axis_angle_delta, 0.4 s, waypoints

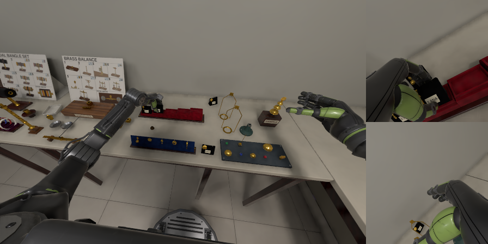R 451 -322 310, 68 70 -20, 72 -70 0, 96, tips 15 -12 123, 21 106 124, 4 106 125, -13 107 122, -28 104 102. L 656 224 64, 17 -14 -98, -99 -2 -16, 29, tips 15 -25 124, 24 -69 125, 7 -69 125, -10 -40 65, -21 -39 60. Base. Camera 102 8 552, 68 8 -73, 11 -99 0

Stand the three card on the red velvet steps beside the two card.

right position: 0.0 0.0 0.0; thumb: 0.0 0.0 0.0
left position: 0.3 0.0 0.2; gripper: 2.9; thumb: 0.0 0.0 0.0; index: 0.0 0.0 0.0; middle: 0.0 0.0 0.0; ring: 0.0 0.0 0.0; little: 0.0 0.0 0.0
base: 0.0 0.0 0.0
